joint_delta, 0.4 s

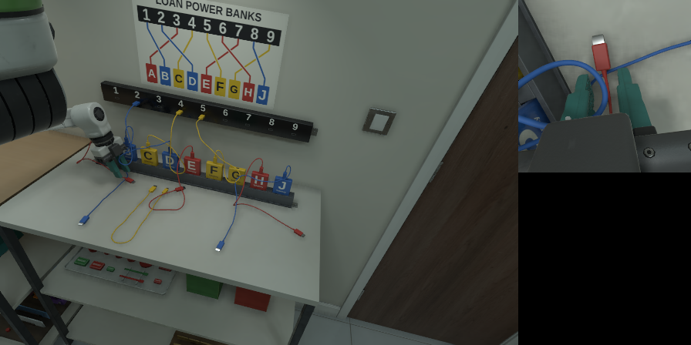R joints -75 62 99 69 -85 -71 110, 778 210 896, 5 -31 -95, -97 21 -12, 27. Torso joints 581. Base. Camera 53 -379 1549, 81 10 -58, 21 -97 13

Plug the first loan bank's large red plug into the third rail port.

R505478507509517516483500 B500500500
